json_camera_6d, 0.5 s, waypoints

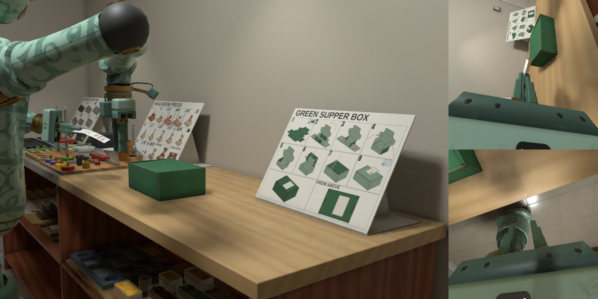R -259 -6 1154, 0 99 13, 51 12 -85, 30. L -502 -66 1581, 97 16 -20, -13 98 17, 0. Base. Camera 327, 0 -99 -13
{"right": {"position": [-0.259, -0.006, 1.154], "rotation": [0.863, -0.065, 0.501, 0.505, 0.118, -0.855], "gripper": 0.030}, "left": {"position": [-0.502, -0.066, 1.581], "rotation": [-0.221, 0.140, -0.965, -0.130, 0.977, 0.171], "gripper": 0.000}, "base": [0.000, 0.000, 0.000]}

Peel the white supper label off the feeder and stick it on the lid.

{"right": {"position": [-0.221, -0.013, 1.218], "rotation": [0.855, -0.065, 0.514, 0.518, 0.115, -0.847], "gripper": 0.030}, "left": {"position": [-0.424, -0.066, 1.577], "rotation": [-0.206, 0.140, -0.969, -0.129, 0.977, 0.169], "gripper": 0.000}, "base": [0.000, 0.000, 0.000]}
